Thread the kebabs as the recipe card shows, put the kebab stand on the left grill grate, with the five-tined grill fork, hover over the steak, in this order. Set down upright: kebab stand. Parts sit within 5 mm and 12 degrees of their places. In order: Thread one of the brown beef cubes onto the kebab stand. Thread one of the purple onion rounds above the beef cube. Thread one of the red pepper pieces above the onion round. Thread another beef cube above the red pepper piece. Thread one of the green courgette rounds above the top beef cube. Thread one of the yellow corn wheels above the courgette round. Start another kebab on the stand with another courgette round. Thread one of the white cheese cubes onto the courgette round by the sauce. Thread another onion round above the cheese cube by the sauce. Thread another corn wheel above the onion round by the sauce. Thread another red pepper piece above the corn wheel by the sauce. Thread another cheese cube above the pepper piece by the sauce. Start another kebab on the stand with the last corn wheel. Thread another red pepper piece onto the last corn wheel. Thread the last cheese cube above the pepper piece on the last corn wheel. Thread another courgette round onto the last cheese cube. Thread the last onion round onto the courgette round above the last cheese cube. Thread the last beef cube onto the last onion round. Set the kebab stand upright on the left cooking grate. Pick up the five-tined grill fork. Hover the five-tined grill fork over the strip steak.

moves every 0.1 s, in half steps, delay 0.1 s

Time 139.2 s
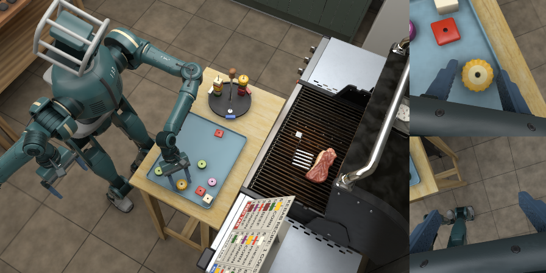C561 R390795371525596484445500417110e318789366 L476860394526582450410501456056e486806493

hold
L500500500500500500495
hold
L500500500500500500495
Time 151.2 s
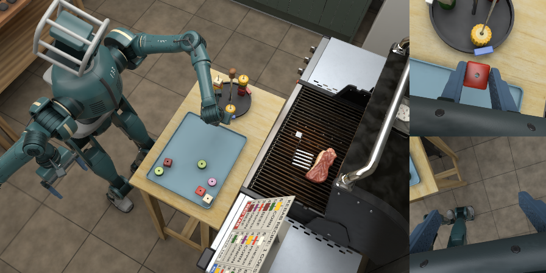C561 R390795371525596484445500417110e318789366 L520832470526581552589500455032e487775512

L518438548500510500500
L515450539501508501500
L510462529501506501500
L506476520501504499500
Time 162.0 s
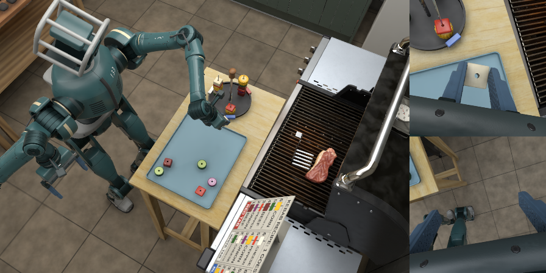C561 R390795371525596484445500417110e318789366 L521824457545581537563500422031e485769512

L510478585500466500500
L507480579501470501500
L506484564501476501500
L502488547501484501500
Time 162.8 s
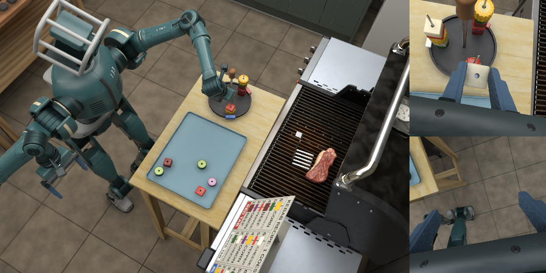C561 R390795371525596484445500417110e318789366 L523818480531581549584501445031e486768526

hold
L510500515
L519500529
L520500534
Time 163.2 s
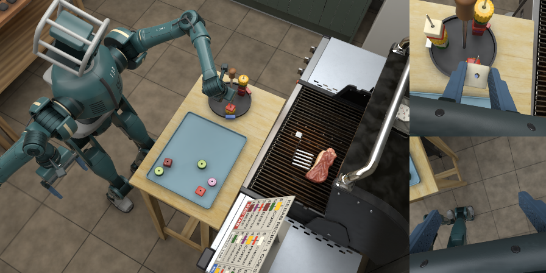C561 R390795371525596484445500417110e318789366 L525818482531581549584501445031e487768528

L519502529
L512506520501500499500
L506512508
L501520501
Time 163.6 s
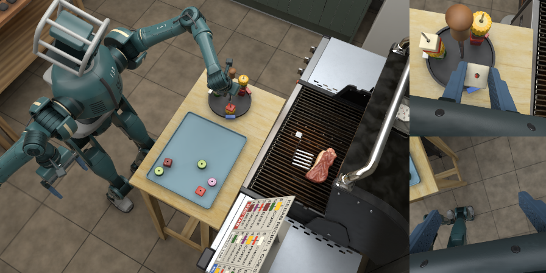C561 R390795371525596484445500417110e318789366 L528820487532581549584501445031e487769532

L500528500
L500540500
L500552500
L500570500e508522497
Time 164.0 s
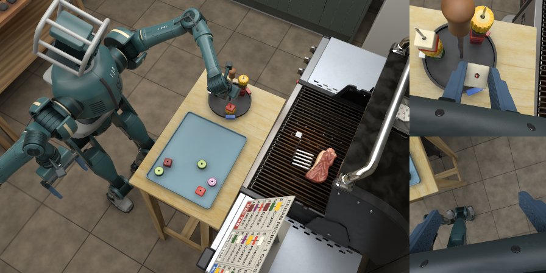C561 R390795371525596484445500417110e318789366 L528829487532581549584501445031e489773532

L501582501e511526494
L500580500
L500564500
L500544500
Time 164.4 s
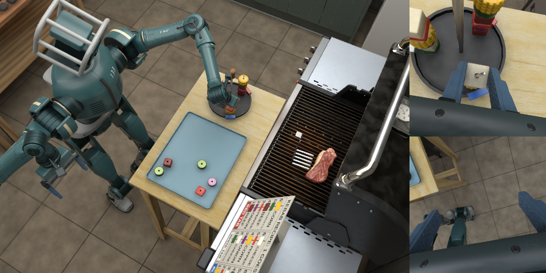C561 R390795371525596484445500417110e318789366 L528845487532581549584501445031e491779530

L499526499
L499512499
hold
hold
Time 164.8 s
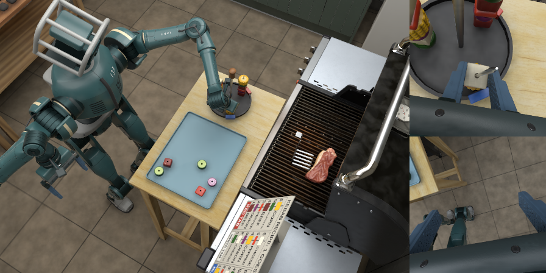C561 R390795371525596484445500417110e318789366 L528849487532581549583501445031e492780529

L500500500500500500520
hold
hold
hold
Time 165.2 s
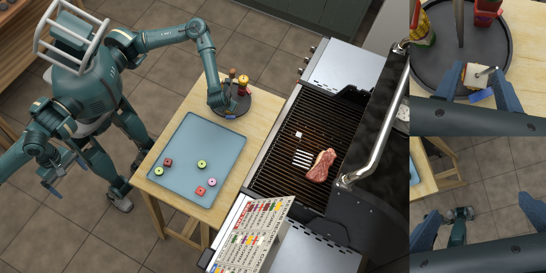C561 R390795371525596484445500417110e318789366 L528849487532581549583501445051e492780529

hold
hold
L499496496
L491486486
L484476473500502500500
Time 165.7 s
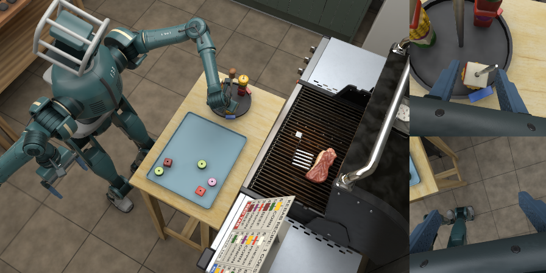C561 R390795371525596484445500417110e318789366 L527847485532581549583501445051e491780529

L477472458
L471480441500506500500
L465492424500512500500
L461504413500516500500
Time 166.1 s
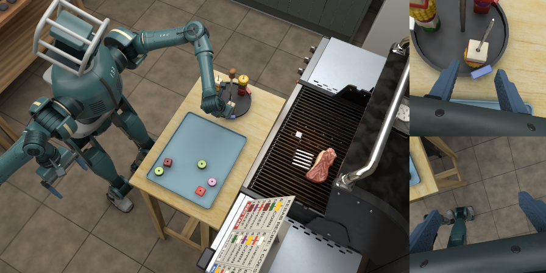C561 R390795371525596484445500417110e318789366 L521843474534581547580501441051e490778519

L460510409500518500500
L461510407500520500500
L463510409500522500500e479506427
L463512412499522501500e475504428
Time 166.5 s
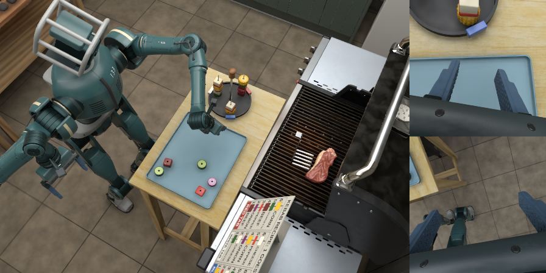C561 R390795371525596484445500417110e318789366 L511846451542581541569501428051e486780503

L463512412500520500500e472510431
L461514410500520500500
L463520409499520499500
L466522417499516499500
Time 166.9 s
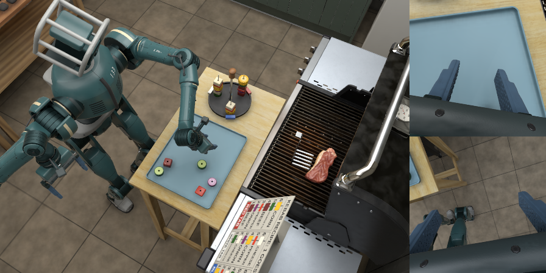C561 R390795371525596484445500417110e318789366 L502850431548581534558501418051e479783487

L470520430499514501500
L478516445499510501500
L484512459500506500500
L490506476499504499500
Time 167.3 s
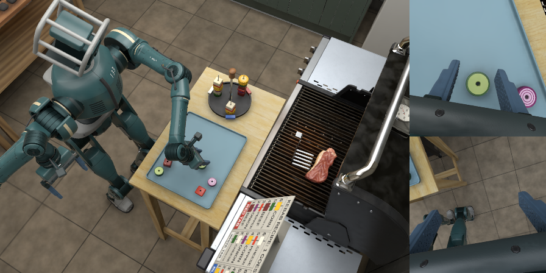C561 R390795371525596484445500417110e318789366 L497853420549581531552501415051e472788476

L497502492
hold
hold
L500500500
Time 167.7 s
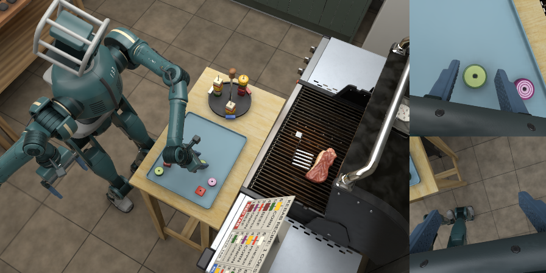C561 R390795371525596484445500417110e318789366 L497853420550581530552500415051e472789476

L500506500
L500516500
L500526500
L500530500
L500528500
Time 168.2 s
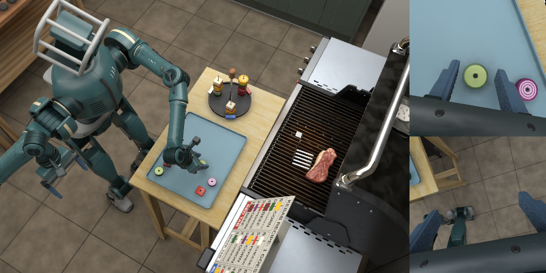C561 R390795371525596484445500417110e318789366 L497858420550581531552500415051e472791475

L500520500
L500512500
hold
hold
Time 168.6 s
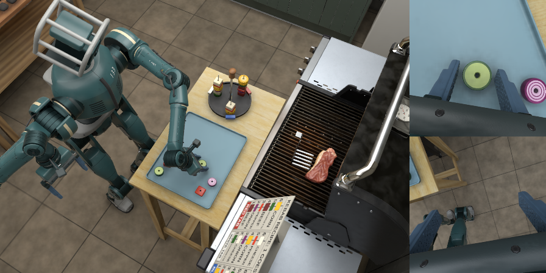C561 R390795371525596484445500417110e318789366 L497861420550581530552500414051e472793475

hold
L500500500501500501495
hold
L500500500500500500495
L499500501500500500495
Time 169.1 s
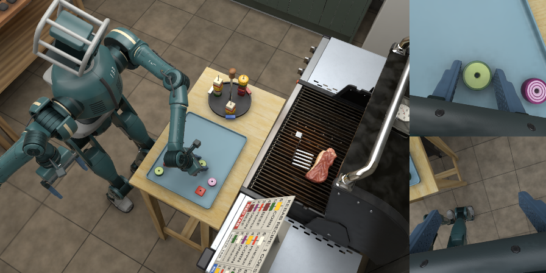C561 R390795371525596484445500417110e318789366 L497861420549581531552501415043e471793475

L500500500500500500495
L500500500500500500495
hold
L500500500500500500495
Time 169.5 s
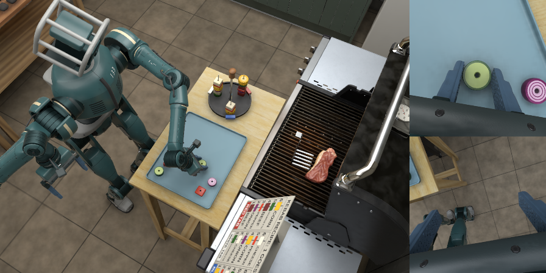C561 R390795371525596484445500417110e318789366 L497861420549581531552501415038e472793475

hold
L500500500500500500495
L500494500500500500504
L500486500
L501472504
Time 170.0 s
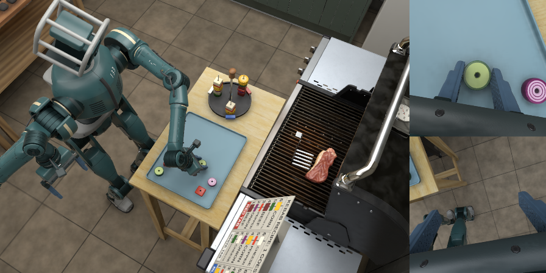C561 R390795371525596484445500417110e318789366 L497859420550581531552501415037e472793475

L504456510
L513446527500496500500
L524448553500490500500
L534450574500486500500
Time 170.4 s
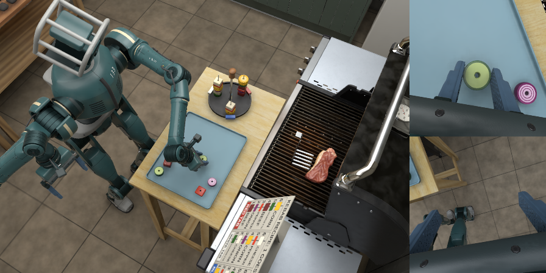C561 R390795371525596484445500417110e318789366 L500849426549581532555500416037e476785482

L537450583500484500500
L537448586500480500500
L539448587501478501500
L537450586501480501500
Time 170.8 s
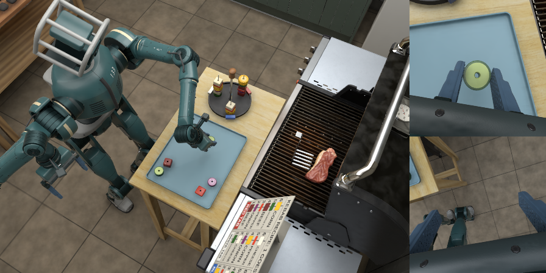C561 R390795371525596484445500417110e318789366 L509838445543581539566500425037e483777498

L539450587501478499500e513468568
L539452587501478499500e508470566
L537452588501478501500e506472569
L531458583501480501500e497466561
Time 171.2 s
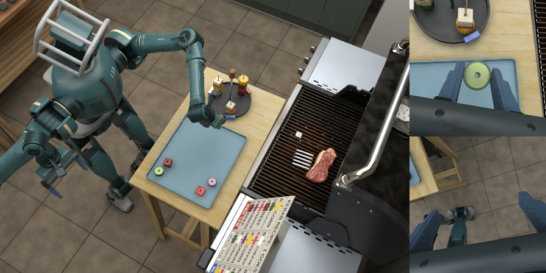C561 R390795371525596484445500417110e318789366 L517828462538581545576500435037e486770513

L524466573500484500500e494470552
L518474559500490500500
L514482544500492500500
L509490525
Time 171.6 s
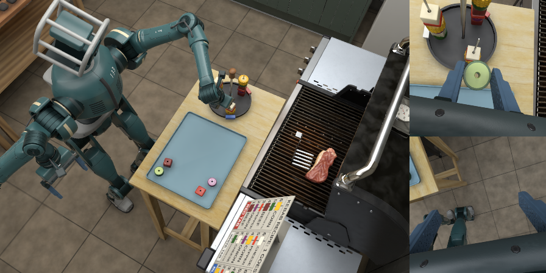C561 R390795371525596484445500417110e318789366 L522821477532581548583501444037e485766524

L503496508
hold
L500500500
hold
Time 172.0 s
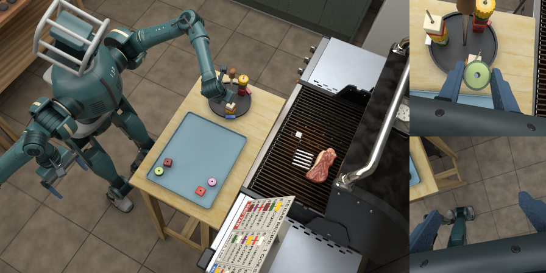C561 R390795371525596484445500417110e318789366 L523820479532581549583500445037e485766525

L506500508
L516500524
L522500535
L522502535
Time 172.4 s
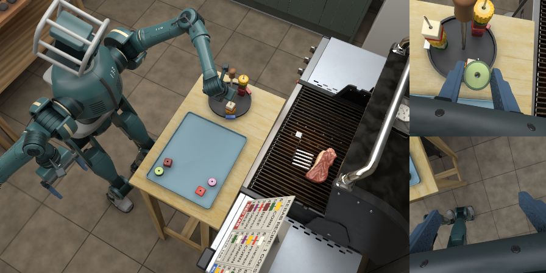C561 R390795371525596484445500417110e318789366 L526820484532581549583501445037e486766528

L516504527
L509510514
L506516506
L501522501
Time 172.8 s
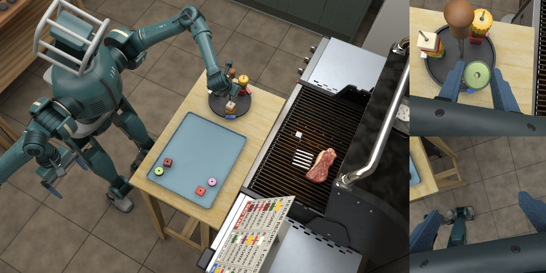C561 R390795371525596484445500417110e318789366 L528823487532581549583501445037e486768531

L500530500
L500538500
L500552500
L500564500
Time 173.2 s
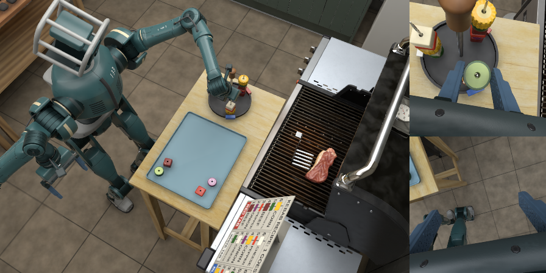C561 R390795371525596484445500417110e318789366 L528833487532581549583501445037e488771531

L500566500
L500560500e508518489
L500546500e505512491
L499528499
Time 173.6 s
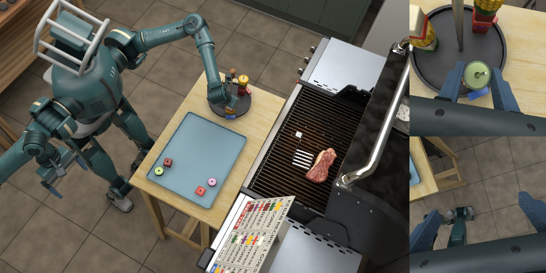C561 R390795371525596484445500417110e318789366 L528844487532581549583501445037e490776529

L499516499500500500500
hold
L500500500
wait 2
L500500500500500500512
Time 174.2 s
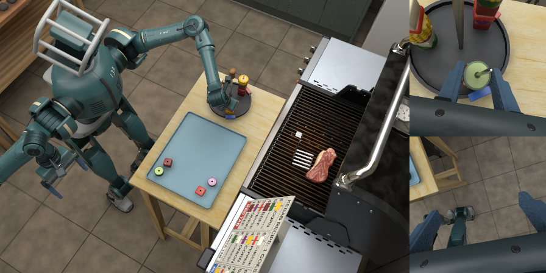C561 R390795371525596484445500417110e318789366 L528846487532581549583501445037e490777529

hold
hold
hold
L496494496
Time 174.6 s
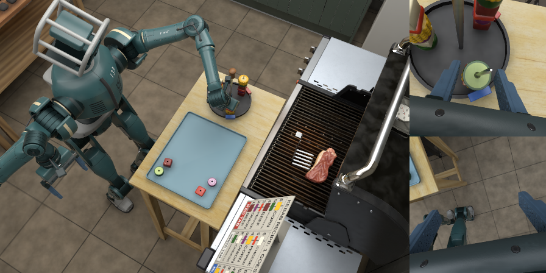C561 R390795371525596484445500417110e318789366 L528846487532581549583501445049e490777529

L491484486
L485476472500502500500
L481472457500506500500
L478478440500512500500
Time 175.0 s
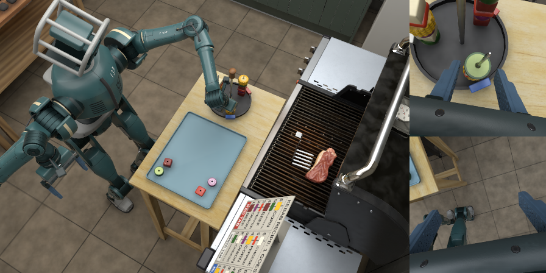C561 R390795371525596484445500417110e318789366 L525841481533581548582501443049e489775525

L477490417500522500500
L478502407500530500500
L480506408500534500500
L481508413500534500500
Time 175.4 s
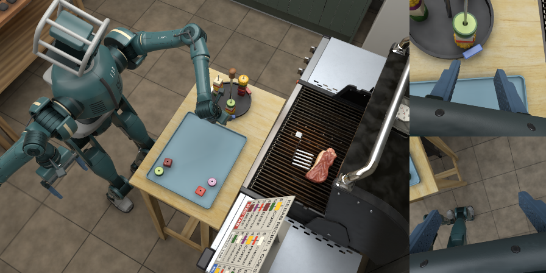C561 R390795371525596484445500417110e318789366 L519841460543581539566501425049e487775512

L483508414500534500500
L484510415500534500500
L486512417499534499500
L486512420499534499500
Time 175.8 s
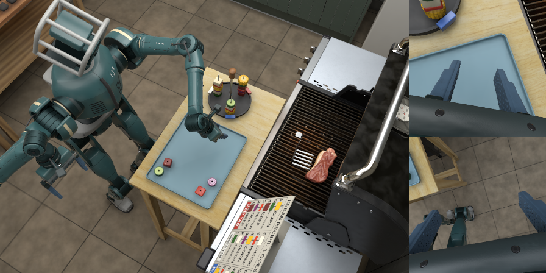C561 R390795371525596484445500417110e318789366 L516843443551581529548501412049e484777500

L484514418500534500500
L486514417500534500500
L485518411500536500500e478518451
L487522410499536499500e475520448
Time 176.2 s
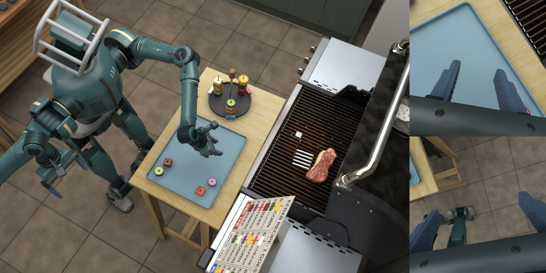C561 R390795371525596484445500417110e318789366 L512847422557581513519502402049e480781489

L487526407497534500500
L487524413499530501500
L489522422500526500500
L490518438499520499500
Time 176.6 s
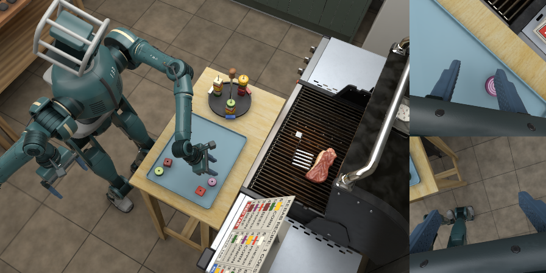C561 R390795371525596484445500417110e318789366 L509851406558582502500502400049e473788478

L492512456499514499500
L495506473
L500502489
hold
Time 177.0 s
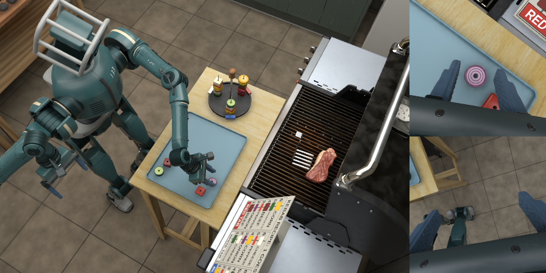C561 R390795371525596484445500417110e318789366 L508853399558581498494502400049e470791474

hold
hold
L500500500
L500502500
L500512500
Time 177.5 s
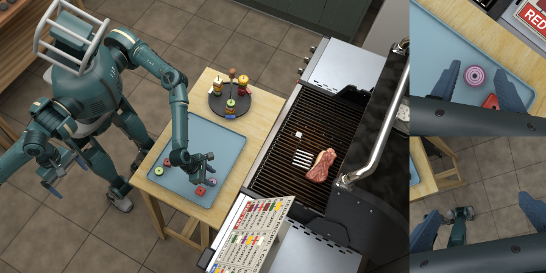C561 R390795371525596484445500417110e318789366 L508853399558581497494501400049e470791474

L500522500
L500530500
L500532500
L500526500
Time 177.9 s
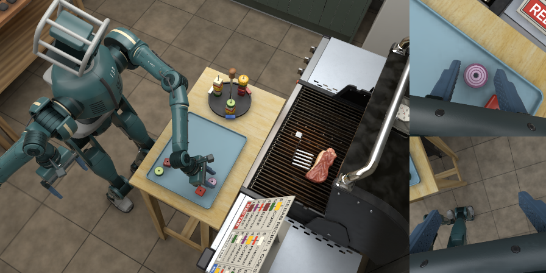C561 R390795371525596484445500417110e318789366 L508859399558581498494501400049e470795473

L500516500500502500500
L500508500
hold
hold
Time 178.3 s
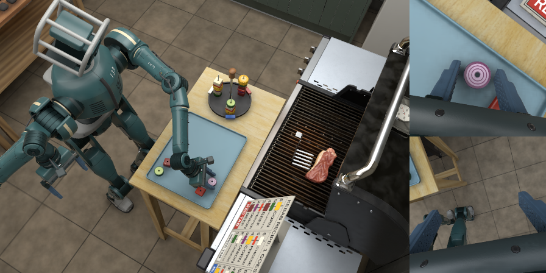C561 R390795371525596484445500417110e318789366 L508861399558581497493502400049e470796473

L500500500500500500495
hold
L500500500500500500495
hold
L500500500500500500495
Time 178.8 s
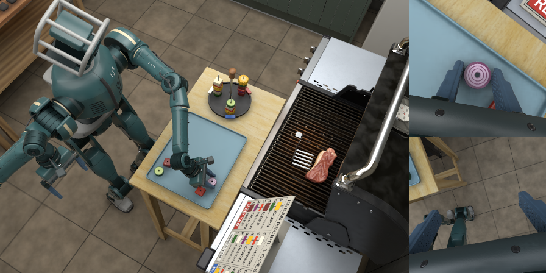C561 R390795371525596484445500417110e318789366 L508861399558581497493502400040e470796473

hold
L500500500500500500495
hold
L500498500500500500495
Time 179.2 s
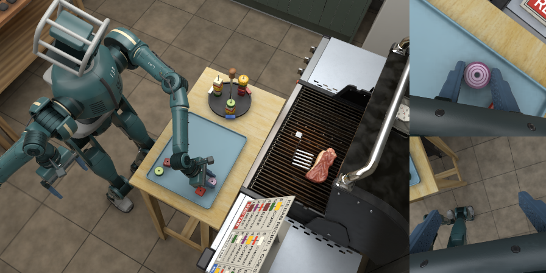C561 R390795371525596484445500417110e318789366 L508861399558581497493502400036e470796473

L500492500500500500504
L499482501
L500464506500498500500
L503450517500494500500
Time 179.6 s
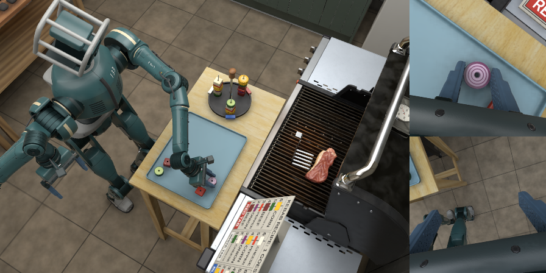C561 R390795371525596484445500417110e318789366 L508857399558581497493502400036e470793474

L509450545500484500500
L514454572500474500500
L519454584500468500500
L517458589501466501500
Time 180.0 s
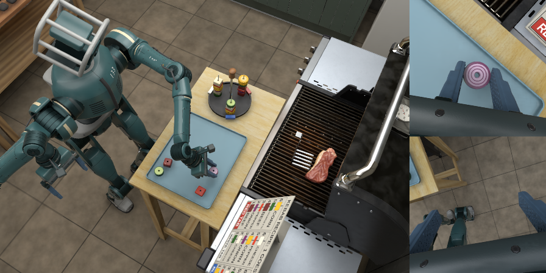C561 R390795371525596484445500417110e318789366 L511846413558581507510501401036e476784483

L517460589501464501500
L519462584501464501500e515464545
L517464583501464501500
L517464583500464500500
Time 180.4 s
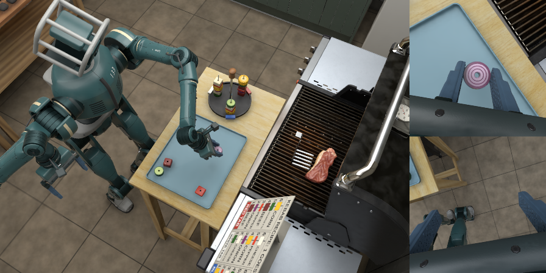C561 R390795371525596484445500417110e318789366 L515839430555581520533501406036e481776494

L517468580500464500500
L519466584500462500500
L519468587501464501500
L519466587501464501500
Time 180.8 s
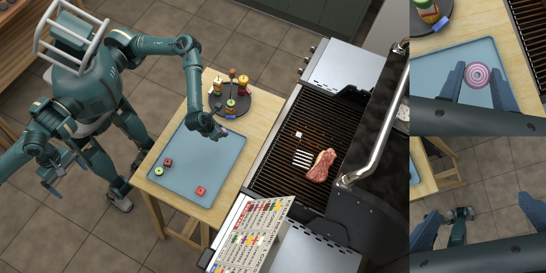C561 R390795371525596484445500417110e318789366 L520830451546581536560501420036e484772505

L517468592500464500500
L515470594500466500500
L507474588501472501500
L503478572503478500500
